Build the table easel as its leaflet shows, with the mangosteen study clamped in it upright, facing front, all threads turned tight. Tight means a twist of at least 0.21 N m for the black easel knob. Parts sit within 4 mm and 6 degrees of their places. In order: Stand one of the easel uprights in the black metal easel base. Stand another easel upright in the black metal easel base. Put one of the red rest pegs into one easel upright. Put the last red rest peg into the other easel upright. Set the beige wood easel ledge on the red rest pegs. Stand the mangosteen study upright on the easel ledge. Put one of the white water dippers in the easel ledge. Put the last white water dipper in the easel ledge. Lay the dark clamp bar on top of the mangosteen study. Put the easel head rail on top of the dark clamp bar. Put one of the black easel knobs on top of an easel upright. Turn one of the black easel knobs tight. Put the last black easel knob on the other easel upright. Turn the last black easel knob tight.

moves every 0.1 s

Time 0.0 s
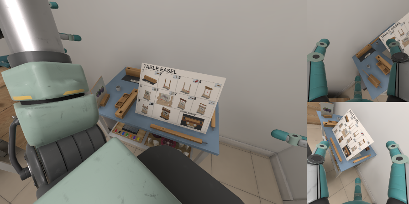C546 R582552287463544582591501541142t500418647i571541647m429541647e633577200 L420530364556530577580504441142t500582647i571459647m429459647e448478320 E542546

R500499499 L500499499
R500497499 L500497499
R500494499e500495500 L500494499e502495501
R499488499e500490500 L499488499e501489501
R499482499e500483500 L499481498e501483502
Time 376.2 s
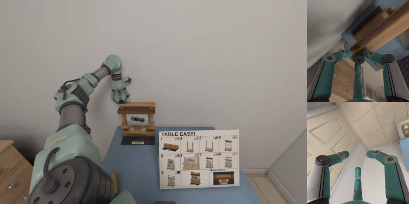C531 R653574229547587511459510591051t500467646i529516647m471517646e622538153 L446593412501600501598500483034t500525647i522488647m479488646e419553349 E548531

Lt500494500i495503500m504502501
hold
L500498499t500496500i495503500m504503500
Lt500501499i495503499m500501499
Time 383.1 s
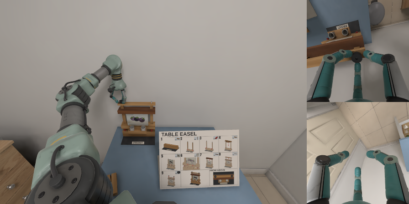C531 R653574229547587512459510591051t500467646i529516647m471517646e622538153 L446593412500600501408501461033t500524647i521488647m479487647e420554349 E548531

L499499498500430499500
L499499498500430499500
L500499498500430499500
L500498499500430499500
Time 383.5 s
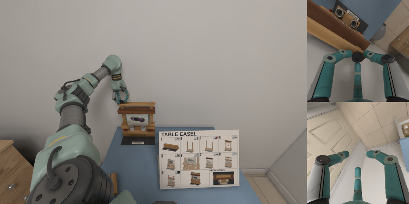C531 R653574229547587511459510591051t500467646i529516647m471517646e622538153 L446594412500600501467501406033t500524647i521488647m479487647e419554349 E548531

L500498499500430499500
L500498499500431499500
L500498498500431499500
L500498498500431499500
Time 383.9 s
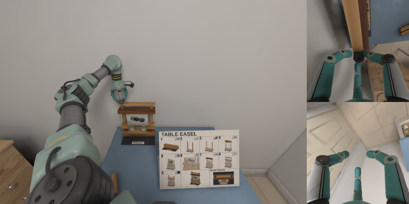C531 R653574229547587511459510591051t500467646i529516647m471517646e622538153 L446594412500600501546501411033t500524647i521488647m479487647e419554349 E548531

L500498498500430499500
L500498498500430499500
L500498498500442499500
L500498499500464499500
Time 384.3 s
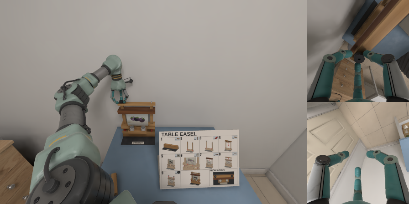C531 R653574229547587511459510591051t500467646i529516647m471517646e622538153 L446594412500600501596500471033t500524647i521488647m479487647e419553349 E548531

hold
hold
Lt500495500i495503500m505504500
hold
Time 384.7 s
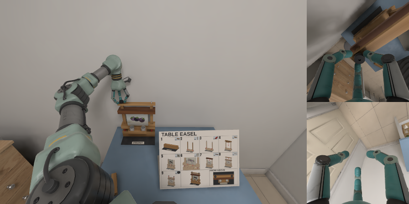C531 R653574229547587511459510591051t500467646i529516647m471517646e622538153 L446594412501600501599500484032t500524647i520488647m479488647e419553349 E548531

Lt500495500m505504500
Lt500501500i495503500m501501499
Li495503500
Li495503500
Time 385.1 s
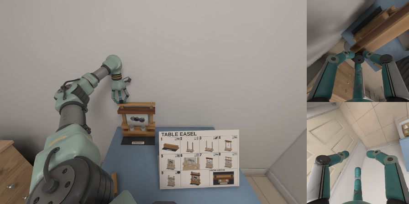C531 R653574229547587512459510591051t500467646i529516647m471517646e622538153 L446593412501600501599500484025t500523647i514491647m481489648e419553349 E548531

Li495503499
Lt500495499i496502498m506503498
Lt500492497i492505495m510506496
Lt500492497
L500498498500512500500
L500498498500534501500m510505496
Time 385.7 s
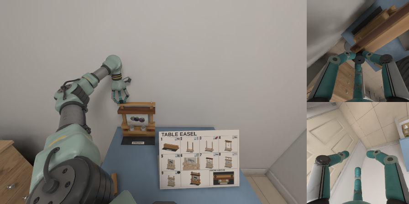C531 R653574229547587511459510591051t500467646i529516647m471517646e622538153 L446594412501600501598500482022t500521647i512493647m481490647e419553349 E548531

L500498498500554501500
L499498498500565501500
L499498498500569501500e502499500
L499498498501570501500t500493497i491504495m510506495
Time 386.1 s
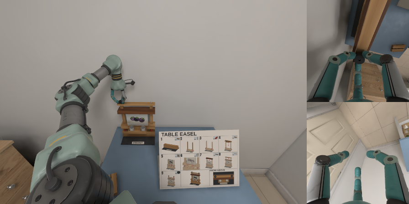C531 R653574229547587511459510591051t500467646i529516647m471517646e622538153 L446594412500600501564501424022t500521647i513493647m482489647e420554349 E548531

L499498498501570501500t500492497i490505495m511507495
L500498498500570500500t500491496i489506494m513507494
L499498498500569501500
L500498499500569501500
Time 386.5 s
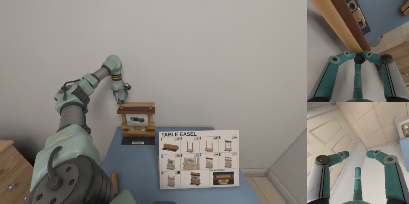C531 R653574229547587512459510591051t500467646i529516647m471517646e622538153 L446594412500600501488501401022t500521646i512493646m482489647e419554349 E548531

L500498499501570501500
L500498499500570501500
L499497498500570501500
L499497498500570501500
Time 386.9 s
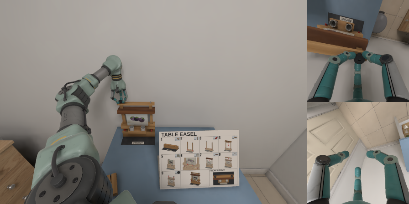C531 R653574229547587511459510591051t500467646i529516647m471517646e622538153 L446594412500600501419501441022t500521646i512493646m482489647e420555349 E548531

L500497498500570501500
L500497498501570501500
L500498498501569501500
L500497498501569501500e503499501
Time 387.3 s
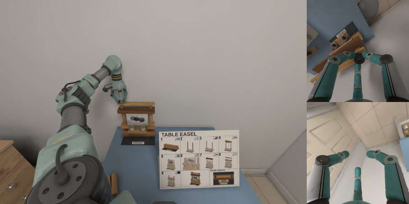C531 R653574229547587511459510591051t500467646i529516647m471517646e622538153 L446594412500600501402500519022t500521646i512493646m482489647e420556349 E548531

L500497499500569501500
L501497499500570501500i489505494m513508493
L501498499500570501500
L501497498501570501500
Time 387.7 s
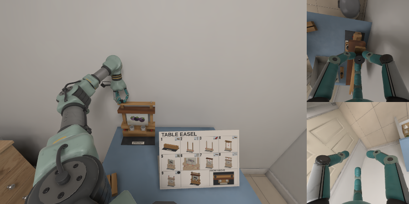C531 R653574229547587511459510591051t500467646i529516647m471517646e622538153 L446594412500600501447499585022t500521646i512493646m482489647e420556349 E548531

L500497498501570501500
L500497498501570501500
L500497498500557500500
L500497498500536500500
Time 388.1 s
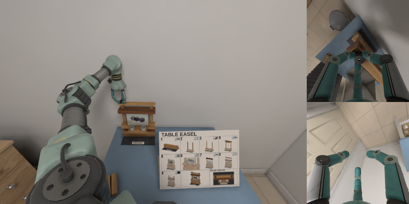C531 R653574229547587511459510591051t500467646i529516647m471517646e622538153 L446594412500600501523499597022t500521646i512493646m482489647e420557349 E548531

Lt500493497i491504495m511507494
Lt500494498i492503497m510506496
hold
hold
Lt500497499i496502498m505503498
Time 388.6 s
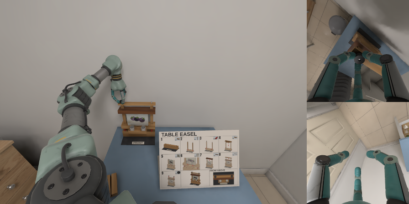C531 R653574229547587511459510591051t500467646i529516647m471517646e622538153 L446594412500600501536499593024t500522647i513492647m481488647e420557349 E548531

Lt500500499i500500499m500500499
Lt500501500i501499500m499499500
Lt500503500i502499500m498499500
Lt500504500i503498500m497499500
hold
Lt500500499
Lt500499500i506497500m500500499
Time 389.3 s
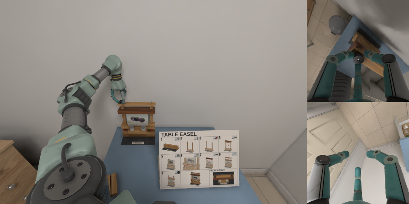C531 R653574229547587511459510591051t500467646i529516647m471517646e622538153 L446594412500600501536499593031t500526646i516490647m478487647e420557349 E548531

L500499498
L500500498
L500500498501488500500m501500500
L500499498500466500500i501500500
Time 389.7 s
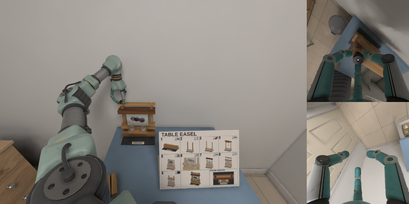C531 R653574229547587511459510591051t500467646i529516647m471517646e622538153 L446594412500600501534499594034t500525647i521487647m478488646e420557349 E548531

L500499498500446500500
L500498498500435499500
L500498499500432499500
L500498499500431499500
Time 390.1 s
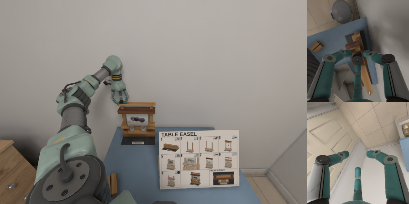C531 R653574229547587511459510591051t500467646i529516647m471517646e622538153 L446594412500600502467499594034t500525647i521488647m479487647e420556349 E548531

L500498499500431499500
L500498498500431499500
L500498498500431499500
L500498498500431499500
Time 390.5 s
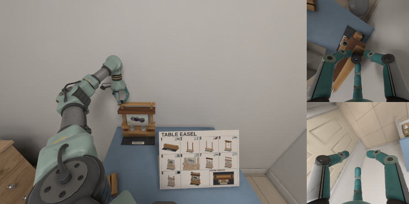C531 R653574229547587511459510591051t500467646i529516647m471517646e622538153 L446594412500600501409499541034t500525647i521488647m479487647e420556349 E548531

L500498499500431499500
L500499499500431499500
L500498499500431499500
L500498498500432499500
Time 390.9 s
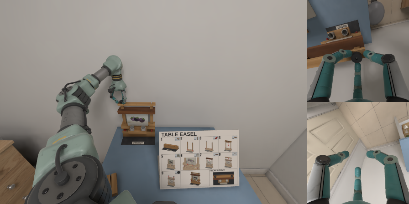C531 R653574229547587511459510591051t500467646i529516647m471517646e622538153 L446594412500600501408500462034t500525647i522488647m479487647e420555349 E548531

L500498498500432499500
L500498498501431499500
L499499498500431499500
L499498499500431499500
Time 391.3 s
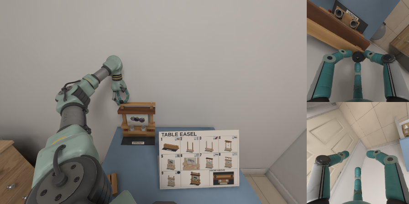C531 R653574229547587511459510591051t500467646i529516647m471517646e622538153 L446594412500600502464501407034t500525647i522488647m479487647e419555349 E548531

L499498499500431499500
L500498499500431499500
L500498498501443499500
L500498498501465499500
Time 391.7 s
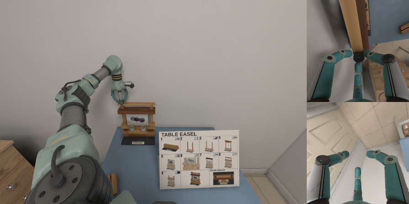C531 R653574229547587511459510591051t500467646i529516647m471517646e622538153 L446594412500600501541501409034t500525647i522488647m479487647e420555349 E548531

hold
L500499498500496500500
Lt500495500i495503500m504503500
hold
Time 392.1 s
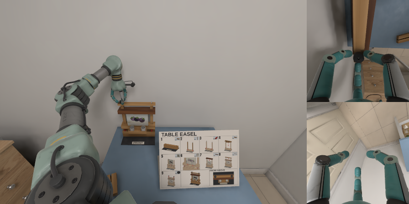C531 R653574229547587512459510591051t500467646i529516647m471517646e622538153 L446594412500600502553501415032t500524647i521488647m479488647e419555349 E548531

L500498499t500495500i495503500m504503500
Lt500501500i499501500m505503500
Lm505503500
Lm502501500
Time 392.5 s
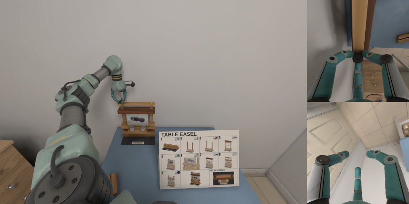C531 R653574229547587511459510591051t500467646i529516647m471517646e622538153 L446594412500600502553501415026t500522647i518490648m484491647e419555349 E548531

Lt500494498i493503497m503501498
Lt500492497i491505496m506503496
L500498498500510500500t500493498i493504497m505502497
L499498498500528500500i492505497m507504497
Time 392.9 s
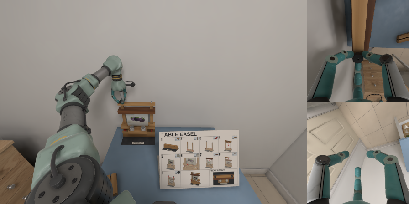C531 R653574229547587511459510591051t500467646i529516647m471517646e622538153 L446594412500600501551501414023t500521646i517490647m484491646e419555349 E548531

L499498498500544500500t500494498i492505496m508504496
L499498498500553501500t500493498i491506496
L500498499500556501500i492506496
L500498499501557501500m509503496
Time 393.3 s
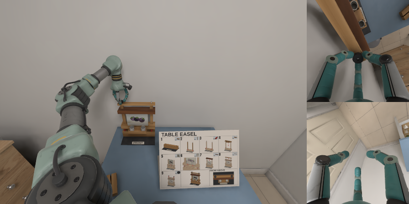C531 R653574229547587511459510591051t500467646i529516647m471517646e622538153 L446594412500600501497501400023t500520647i517490647m484492646e420555349 E548531

L500498499500547501500
L500498498500529500500
L500498498500513500500
hold
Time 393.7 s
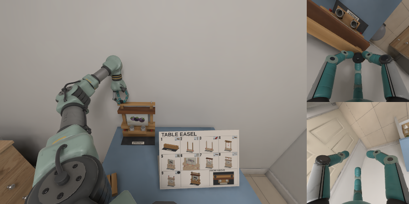C531 R653574229547587511459510591051t500467646i529516647m471517646e622538153 L446594412500600501456501410023t500520647i517490647m484491646e420556349 E548531

hold
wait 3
L500498499
L500499499e502497500
hold
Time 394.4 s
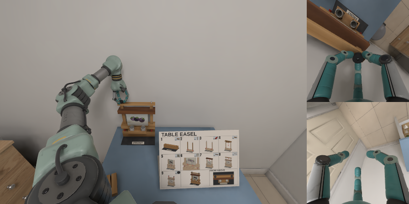C531 R653574229547587511459510591051t500467646i529516647m471517646e622538153 L446594412500600501456501410023t500520647i517490647m484491646e420555349 E548531

hold
hold
hold
Lt499492496i490507495m511503495
L500499499500501500500t499487494i484511491m517507491
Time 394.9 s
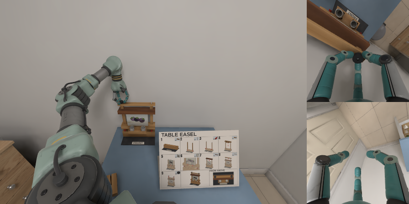C531 R653575229547587511459510591051t500467646i529516647m471517646e622538153 L446595412500600501456501410023t500520647i517490647m484491646e419555349 E548531

L500499499500509500500t499484492i481512489m520509489
L500498499500519500500
L500498498501526501500
L500498498501528501500t499486493i480512488
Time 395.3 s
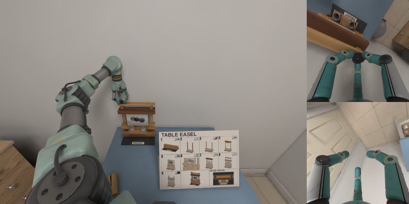C531 R653575229547587511459510591051t500467646i529516647m471517646e622538153 L446595412500600501441501419021t500519646i516490647m485491646e420555349 E548531

L499498498501528501500
L499498499500529500500
L499498499500529500500
L500498499500529501500
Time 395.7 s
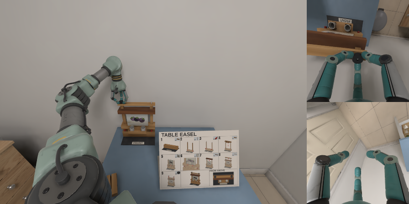C531 R653575229547587511459510591051t500467646i529516647m471517646e622538153 L446595412500600502418501443021t500519646i516490647m485491646e419556349 E548531

L500498498500528501500
L500498498500528501500
L500498498500528500500
L500498498500529500500
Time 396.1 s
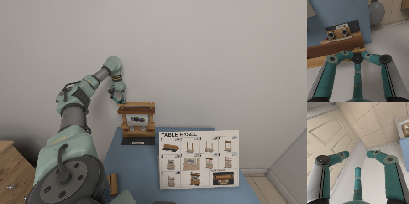C531 R653575229547587511459510591051t500467646i529516647m471517646e622538153 L446595412500600501404500474021t500519646i516490646m485491646e420556349 E548531

L500498499500529500500
L500498499500529501500
L500498499500528501500
L500498498501528501500
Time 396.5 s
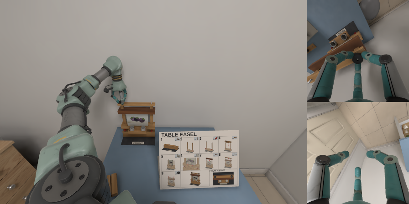C531 R653575229547587511459510591051t500467646i529516647m471517646e622538153 L446595412500600501400500507021t500519646i516489646m484491646e420556349 E548531

L500498498501528500500
L500498498500529500500
L500498498500529500500t499486493i481513489m521508489
L500498499500529501500
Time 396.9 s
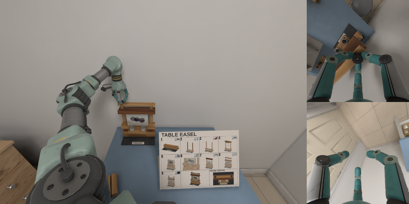C531 R653575229547587511459510591051t500467646i529516647m471517646e622538153 L446595412500600501408500540021t500519646i515488646m484492646e420557349 E548531

L500498499501529501500
L500498499500529501500t499485493i481515488m523507488
L500498498500528500500t499483492i479517486m525508486
L500498498500528500500t499481490i477519483m528509483
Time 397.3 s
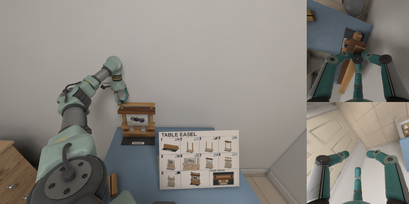C531 R653575229547587511459510591051t500467646i529516647m471517646e622538153 L446595412500600501427499568021t500518646i515488646m484492646e420557349 E548531

L500498498501528500500t499480489i476520482m529509482
L500498498501529501500t499480489
L499498498500529501500t499481490
L499498498500529501500t499481490i477522482m530507482
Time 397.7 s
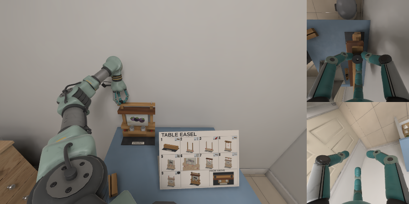C531 R653575229547587511459510591051t500467646i529516647m471517646e622538153 L446595412500600502453499588020t500517645i513486646m483494646e420557349 E548531

L500498499500529500500t498482490m531505483
L500497498500528500500t498482490i480525482m531503483
L500497498500523500500t498482490i481525483m531501484
L499498498501517500500t498482491i481526483
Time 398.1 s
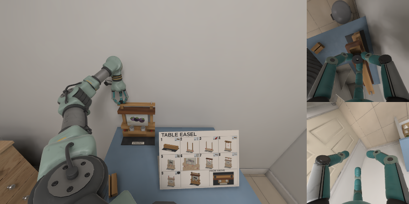C531 R653575229547587511459510591051t500467646i529516647m471517646e622538153 L446595412500600501483499599020t500517645i512486646m483495646e420558349 E548531

Re500500502 L500498498501513500500t498482490m532500483e501497500
L499497498501511500500t498482490i482527482
L500497498500510501500t498482490i482528482m533499483
L499498498500510500500t498482490m533498483
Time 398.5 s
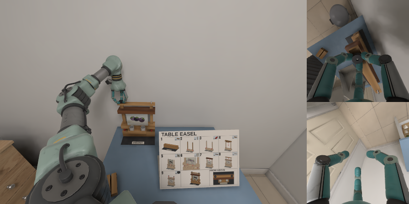C531 R653574229547588511459510591051t500467646i529516647m471517646e621538153 L446594412500600502497498600020t500517645i512486646m483495646e420556349 E548531

L500498498500510500500t498482490i482529482
L499498498500510500500t498482490
L500497498500511500500t498482490i483530482
L500498498500499500500t498482491
